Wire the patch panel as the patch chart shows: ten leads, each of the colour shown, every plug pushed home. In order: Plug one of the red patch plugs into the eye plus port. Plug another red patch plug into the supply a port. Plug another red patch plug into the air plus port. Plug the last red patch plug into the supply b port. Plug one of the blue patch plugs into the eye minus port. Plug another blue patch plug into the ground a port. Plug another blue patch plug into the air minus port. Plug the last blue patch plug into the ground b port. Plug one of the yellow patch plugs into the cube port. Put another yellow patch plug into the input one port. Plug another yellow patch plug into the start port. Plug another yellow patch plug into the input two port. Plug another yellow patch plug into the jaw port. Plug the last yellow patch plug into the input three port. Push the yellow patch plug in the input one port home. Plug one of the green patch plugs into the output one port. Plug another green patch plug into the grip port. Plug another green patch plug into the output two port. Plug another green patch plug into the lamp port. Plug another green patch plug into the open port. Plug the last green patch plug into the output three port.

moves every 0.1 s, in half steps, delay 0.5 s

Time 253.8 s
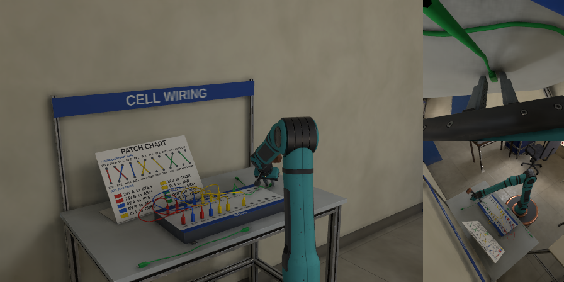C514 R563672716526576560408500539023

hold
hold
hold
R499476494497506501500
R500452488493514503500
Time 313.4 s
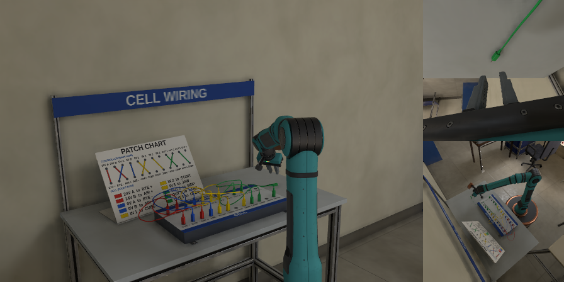C514 R566656710538577551419501559023

R509550512515536476500
R509546505
R507530500
hold
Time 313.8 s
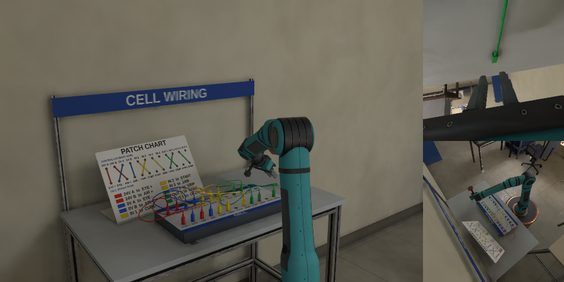C514 R567662714562567542443501582023

hold
hold
hold
R499498497500500500477
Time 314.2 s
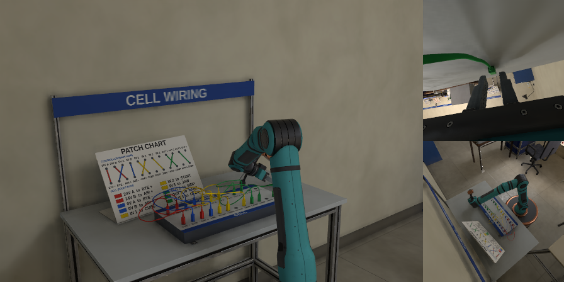C514 R568671717577555533461500592023

hold
hold
hold
hold
hold
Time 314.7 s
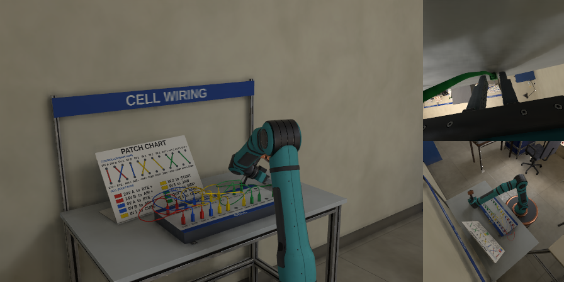C514 R568672717577555533461500592023

R499478494498504503500
R496456491496510510500
R493426484494516517500
R487406476492522528500
R477388465489524540500
R469378455486526553500
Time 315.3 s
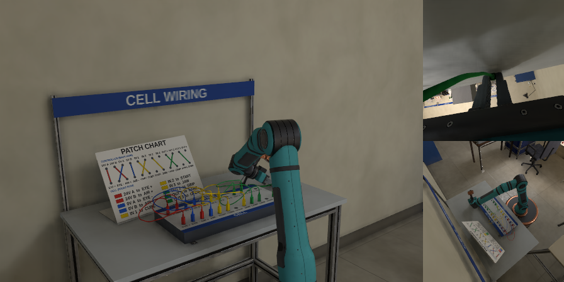C514 R568671717577556531462500592011

R461372448487524563500
R457370443488522570500
R453370443492516575500
R450370441492512577500
